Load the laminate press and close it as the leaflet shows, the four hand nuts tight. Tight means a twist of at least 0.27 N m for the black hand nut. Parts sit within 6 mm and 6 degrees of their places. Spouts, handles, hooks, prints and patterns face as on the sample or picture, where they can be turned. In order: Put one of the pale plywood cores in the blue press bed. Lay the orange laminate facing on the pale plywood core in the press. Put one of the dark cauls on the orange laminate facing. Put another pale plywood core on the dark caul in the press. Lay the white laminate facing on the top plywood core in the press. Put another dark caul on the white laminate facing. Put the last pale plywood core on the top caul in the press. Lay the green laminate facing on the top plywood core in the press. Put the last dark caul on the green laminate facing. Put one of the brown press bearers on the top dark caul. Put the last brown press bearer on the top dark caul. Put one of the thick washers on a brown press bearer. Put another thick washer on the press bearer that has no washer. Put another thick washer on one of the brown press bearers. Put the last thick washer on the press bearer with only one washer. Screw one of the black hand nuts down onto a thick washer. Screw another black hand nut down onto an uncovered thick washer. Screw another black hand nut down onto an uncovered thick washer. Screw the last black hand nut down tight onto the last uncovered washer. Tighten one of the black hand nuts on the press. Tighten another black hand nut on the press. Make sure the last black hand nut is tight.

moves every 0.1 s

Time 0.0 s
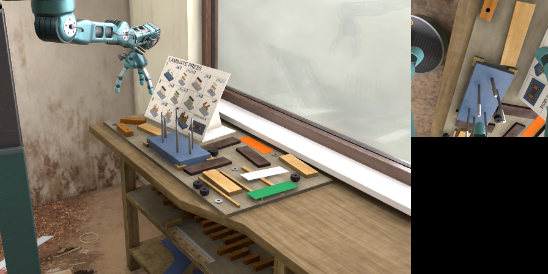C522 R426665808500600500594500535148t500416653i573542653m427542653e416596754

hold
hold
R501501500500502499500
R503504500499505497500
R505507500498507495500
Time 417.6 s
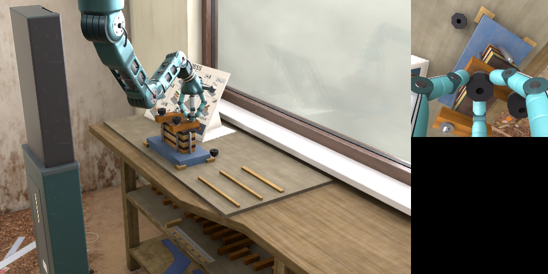C522 R486681766499600500413499451033t500476653i520512653m477514653e445639699

R499500500500547500500t500506498i495497497m507496497
R500500501500555500500t500510497i490494495m513492495
R501500501499556500500t500515494i485491491m518489491
R501499501499556500500i484491492
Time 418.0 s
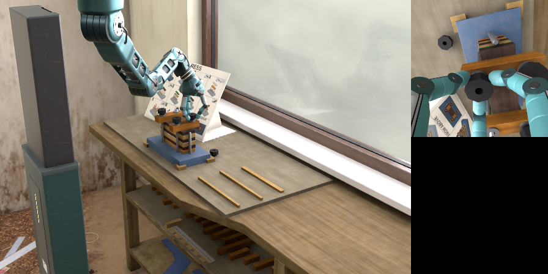C522 R485682766499600500404499527030t500477652i519511652m478513652e445631708

R501499501499555500500m517490492
R502499501500552500500
R502499501500547500500t500510496i488493495m513493495
R502498500499531500500t500503499i496498499m504498499
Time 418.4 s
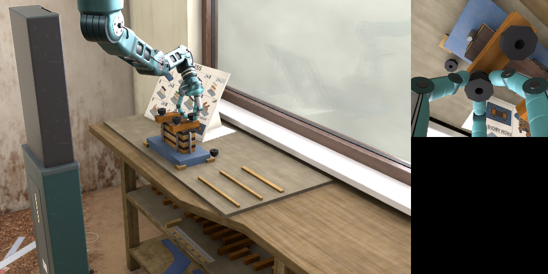C522 R485682766500600501444499583030t500477652i520511652m478512652e451615719

R502499500499510500500t500499500i501500500m499500500
R502499500500485500500t500499500m499501500
R502499500501466500500t500498500i501501500m498501500
R501500499500454500500t500498500i500500499m497502500
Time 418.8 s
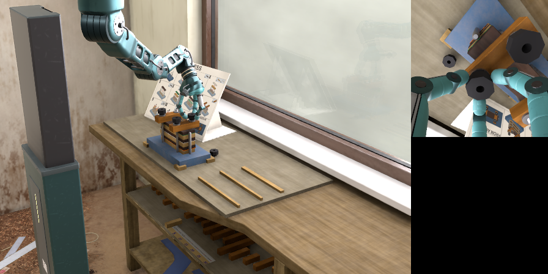C522 R486681767500600501423499564036t500475653i523513653m477513652e449619717

R500500499500448500500t500497500i501500499
R500500499500444500500m500500499
R500500499500443499500m501500500
R501500499500444499500t500506499i496498500m504498500
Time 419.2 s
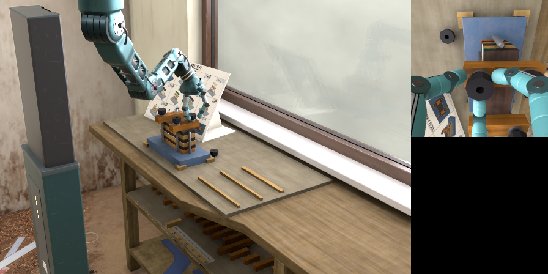C522 R486681767500600500401500489038t500473653i523513652m476514652e445633706

R500500499500444500500t500506500
R500500500501456500500m504498500
R500500500501479500500t500500499i496498500m500500499
R500500499500508500500t500505497i495497497m507496497
